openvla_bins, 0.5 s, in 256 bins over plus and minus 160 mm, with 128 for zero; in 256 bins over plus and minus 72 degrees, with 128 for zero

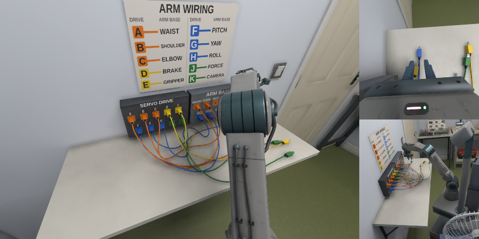R 376 -36 726, 46 61 65, 37 54 -76, 26. Base. Head 6 36. Camera 463, 0 -81 -58

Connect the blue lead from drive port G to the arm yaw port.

143 138 143 129 132 131 60 128 128 128 128 128
